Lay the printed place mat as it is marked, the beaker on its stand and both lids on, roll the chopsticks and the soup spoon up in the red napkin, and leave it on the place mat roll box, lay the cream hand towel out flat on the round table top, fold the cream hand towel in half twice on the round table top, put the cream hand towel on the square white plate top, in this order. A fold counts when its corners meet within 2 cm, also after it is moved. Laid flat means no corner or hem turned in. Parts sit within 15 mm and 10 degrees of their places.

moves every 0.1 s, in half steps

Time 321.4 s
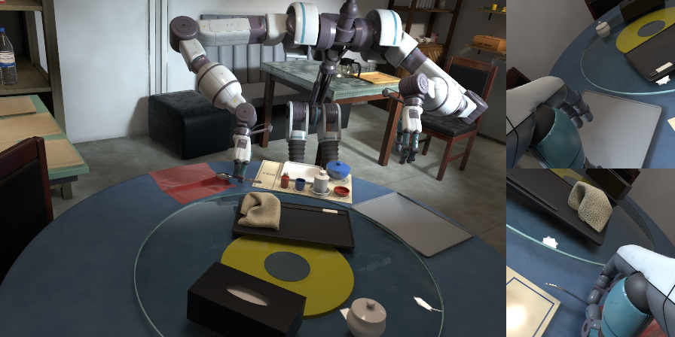C526 R504689621497600500485500401000t524548632i528567636m509555581e434574712 L650644616500600500504500600077t521491653i530394655m506394655e744620704

R498486501502500506500
R497486502502498506500
R492488503501494504500
R486492504499492503500
R481494508499490503500
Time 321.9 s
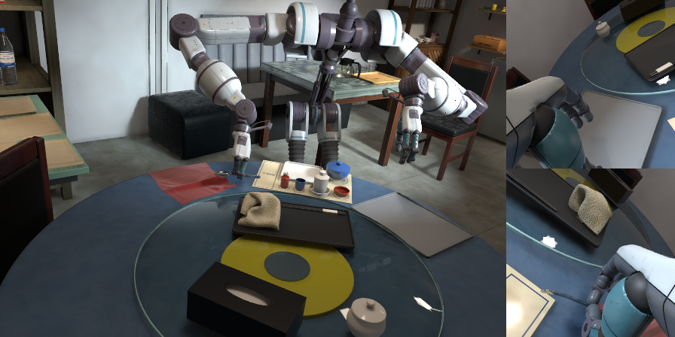C526 R502686622493600500489500401000t524548632i528566635m509555581e434572714 L650644616500600500504500600077t521491653i530394655m506394655e744620704

R478496510501490502500
R473498510500488500500
R470498512500486500500
R470500512500484500500
R472498511500484500500
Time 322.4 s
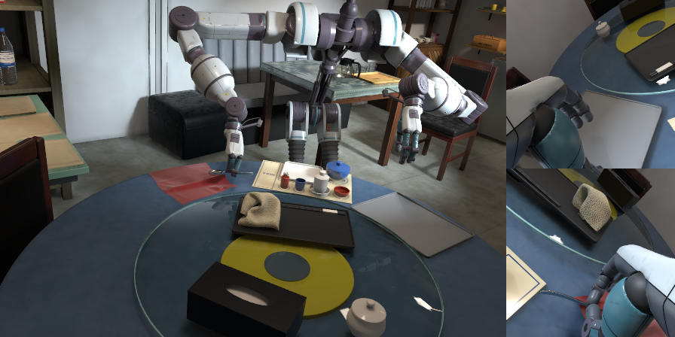C526 R495685625493600499501500400000t524548632i528566635m509555581e432565719 L650644616500600500504500600077t521491653i530394655m506394655e744620704

R472500511500486500500
R470498512500486500500
R470500512502486499500
R470500512502486499500
R472500511500486500500
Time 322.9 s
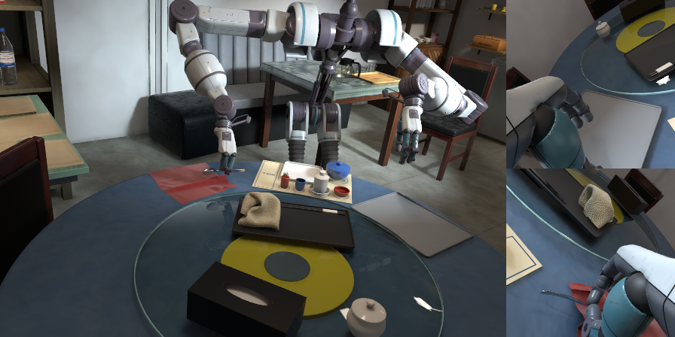C526 R487685628493600499514500401000t524548632i528566635m509555581e431559723 L650644616500600500504500600077t521491653i530394655m506394655e744620704

R471500510500486500500
R468500506500486500500
R470502505499486498500
R469502504500486500500
R467502500502488499500
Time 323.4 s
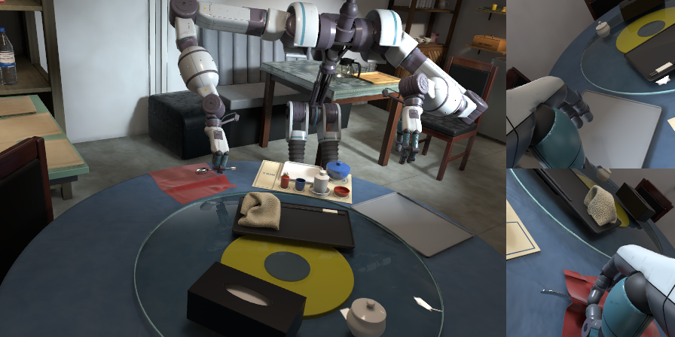C526 R480685629493600498526500403000t524548632i528566635m509555581e431554726 L650644616500600500504500600077t521491653i530394655m506394655e744620704

R470502498502488499500
R469502496500488500500
R470502498500488500500
R467502497500490500500
R467504500500488500500
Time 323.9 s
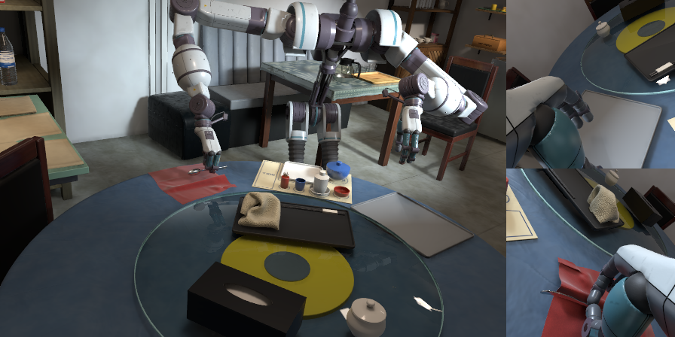C526 R472686628493600497536500407000t524548632i528566635m509555581e432550726 L650644616500600500504500600077t521491653i530394655m506394655e744620704

R468504499500488500500
R471504500500490500500
R476502499500492500500
R476500499500492500500
R477500498500492500500
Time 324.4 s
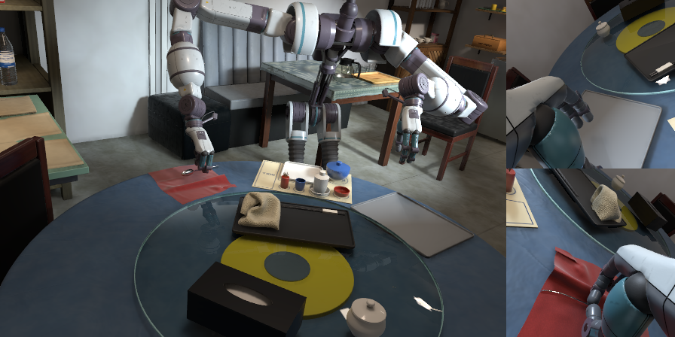C526 R465686628494600497543500410000t524548632i528566635m509555581e433545721 L650644616500600500504500600077t521491653i530394655m506394655e744620704

R477502498500492500500
R476504499500490500500
R471504500500490500500
R472504497500490500500
R475506498500490500500
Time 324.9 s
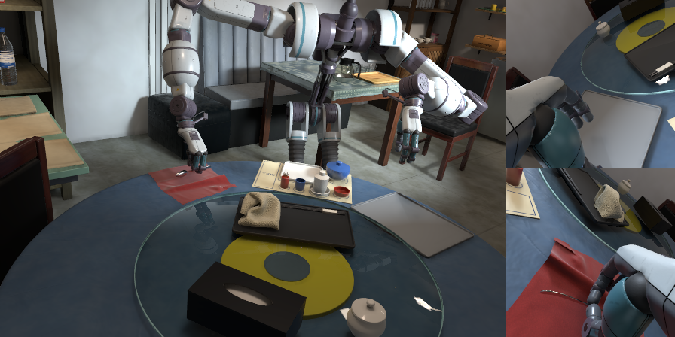C526 R459687628494600496550500414000t524548632i528566635m509555581e436540713 L650644616500600500504500600077t521491653i530394655m506394655e744620704

R478506500502492499500
R481508500
R487508499500498500500
R489510498500498500500
R493510500
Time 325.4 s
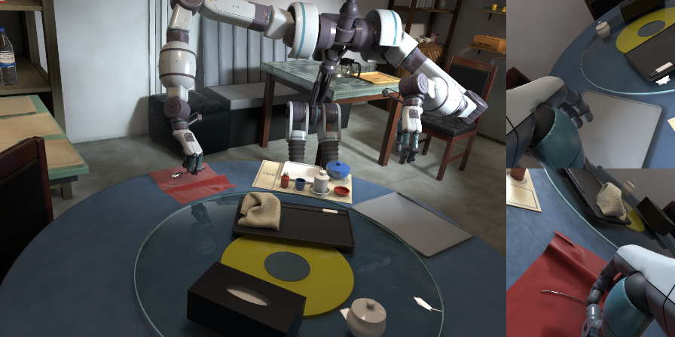C526 R454689627494600497554500416000t524548632i528566635m509555581e437539709 L650644616500600500504500600077t521491653i530394655m506394655e744620704

R496508501
R497506499
hold
R497502499
hold
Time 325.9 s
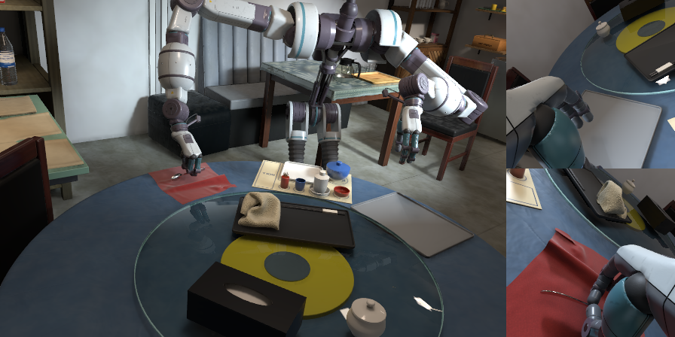C526 R454691627495600497554500416000t524548632i528566635m509555581e437541708 L650644616500600500504500600077t521491653i530394655m506394655e744620704

hold
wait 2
R501500502500502500500
R503498501500506500500
R503498501500508500500
R502498499498510501500
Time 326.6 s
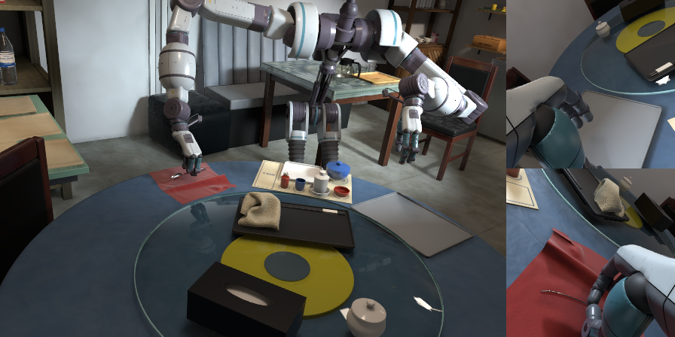C526 R454690627494600497551500414000t524548632i528566635m509555581e436541710 L650644616500600500504500600077t521491653i530394655m506394655e744620704

R501500502498512501500
R503498501498512501500
R503498501499512503500
R502498499499512503500
R504500499498512501500
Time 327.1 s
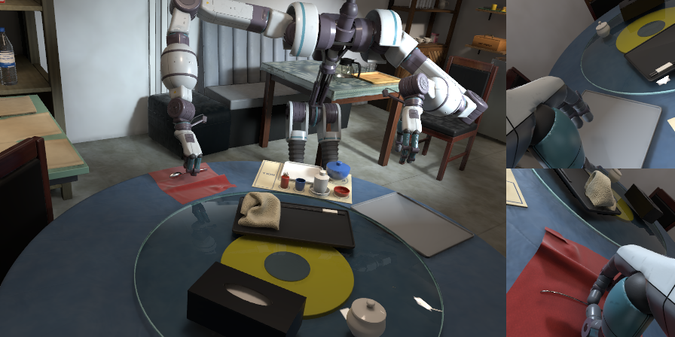C526 R454690627493600497541500409000t524548632i528566635m509555581e434544717 L650644616500600500504500600077t521491653i530394655m506394655e744620704

R503500501498512501500
R503502501500510500500
R503502501500508500500
R503504501502506499500
R502506499
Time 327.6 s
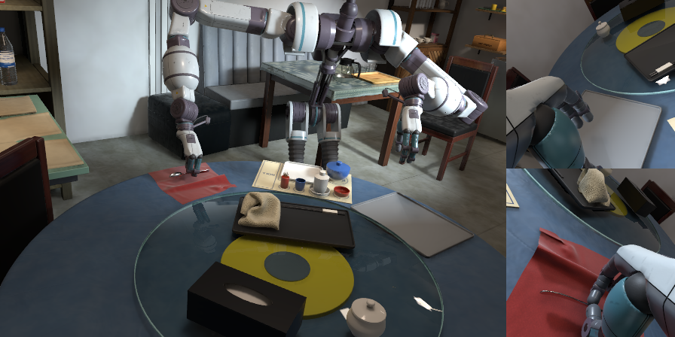C526 R455691628493600497534500406000t524548632i528566635m509555581e432550724 L650644616500600500504500600077t521491653i530394655m506394655e744620704

R499508498501502497500
R500510500502500496500
R500508500502500496500
R498508501502500496500
R499506498
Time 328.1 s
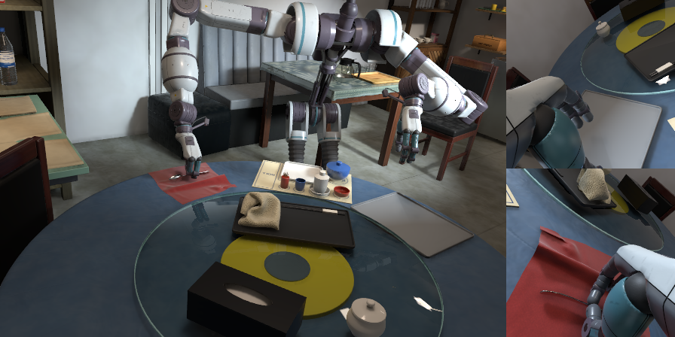C526 R455693628496600499534500406000t524548632i528566635m509555581e433549720 L650644616500600500504500600077t521491653i530394655m506394655e744620704

R497504499501500497500
R500504500
hold
hold
hold
Rt501501500
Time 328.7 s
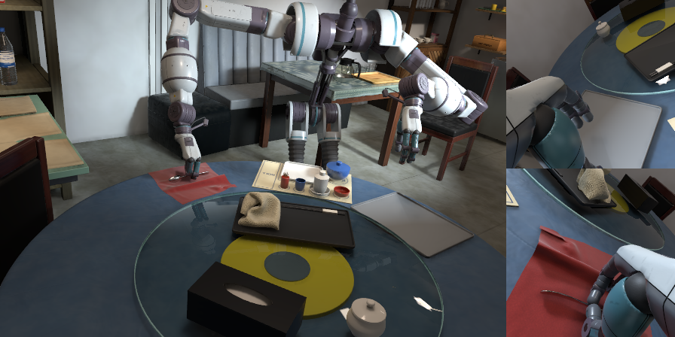C526 R455694628497600499534500406000t524548632i528566635m509555581e433549718 L650644616500600500504500600077t521491653i530394655m506394655e744620704

Ri500499499
Rt500499500i500501500
hold
Rt500499500i500501500
Rt500499500i500501500
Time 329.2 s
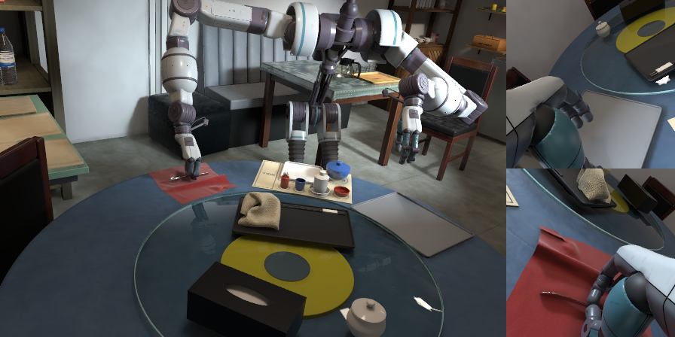C526 R455693628497600499534500406000t524547632i528567635m509555581e433549718 L650644616500600500504500600077t521491653i530394655m506394655e744620704

Rt500497500i499504500m500500502
Rt500493501i499508500m500499507
Rt500489501i498511500m500499509
Ri498509500m500500507
Ri499506500m500501505
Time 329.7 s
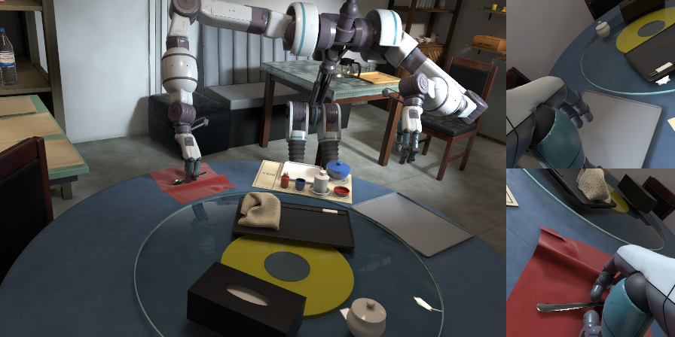C526 R455693628497600499534500406009t524537633i526579635m509554590e433549718 L650644616500600500504500600077t521491653i530394655m506394655e744620704

hold
hold
Rm500500501
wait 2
R496500498
R495500496
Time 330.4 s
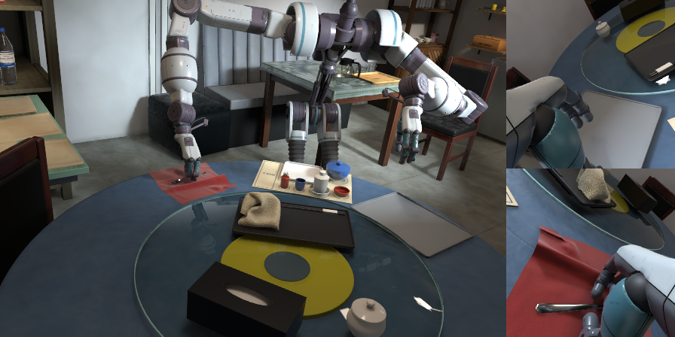C526 R455693627497600499534500406012t524535633i526581635m509555593e433549718 L650644616500600500504500600077t521491653i530394655m506394655e744620704

R490502492501500497500
R488502489
R484504487
R486502485501500497500
R484502487
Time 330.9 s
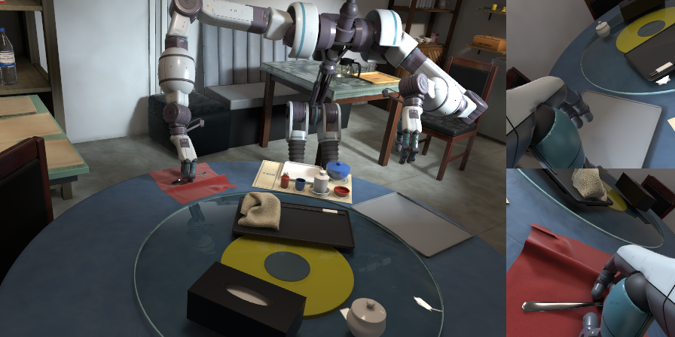C526 R452694624499600499534500406012t524535633i526581635m509555593e435547712 L650644616500600500504500600077t521491653i530394655m506394655e744620704

R485502488
R487502492
R488502496502500499500
R491500501
R493500507
